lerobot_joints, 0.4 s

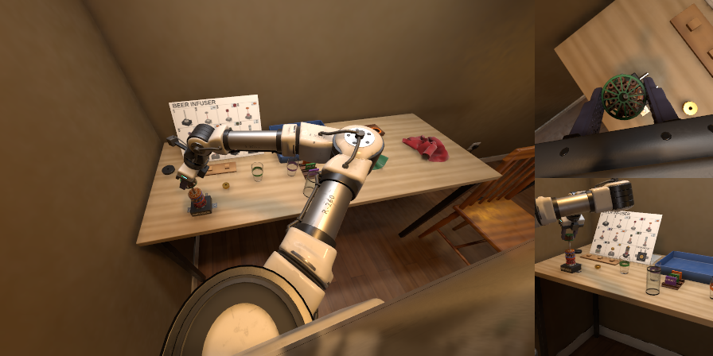R joints 57 100 -92 120 -84 52 3, 716 121 184, 26 45 -85, 86 -50 0, 49. Torso joints 672. Camera 244 -23 661, 63 -20 -75, -30 -95 0
{"j1.pos": 57.4, "j2.pos": 100.3, "j3.pos": -92.3, "j4.pos": 120.4, "j5.pos": -83.9, "j6.pos": 51.5, "j7.pos": 3.1, "grip.pos": 45, "t1.pos": 671.9}

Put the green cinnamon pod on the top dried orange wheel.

{"j1.pos": 56.5, "j2.pos": 97.5, "j3.pos": -97.7, "j4.pos": 120.4, "j5.pos": -89.7, "j6.pos": 48.3, "j7.pos": 4.4, "grip.pos": 41, "t1.pos": 671.9}
